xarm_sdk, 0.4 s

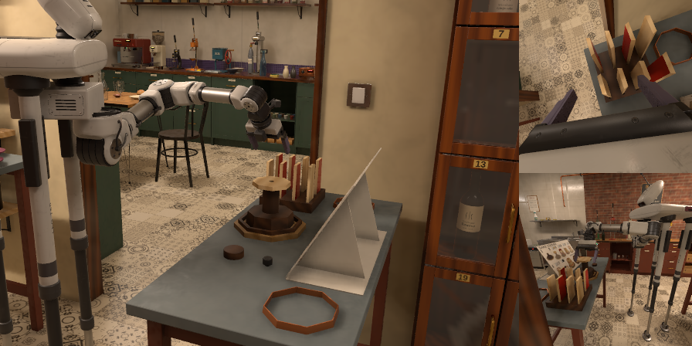R 764 208 207, 32 50 -81, 84 -54 0, 110. Base. Camera 562 -1429 587, 10 96 -27, 100 -9 3
arm.set_servo_cartesian([764.5, 207.6, 206.9, 179.9, -36.3, 57.3])
arm.set_gripper_position(850)
base.move(0.0, 0.0, 0.0)

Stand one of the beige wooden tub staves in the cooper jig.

arm.set_servo_cartesian([766.5, 233.4, 197.0, 179.8, -34.7, 63.3])
base.move(0.1, 0.0, 0.0)
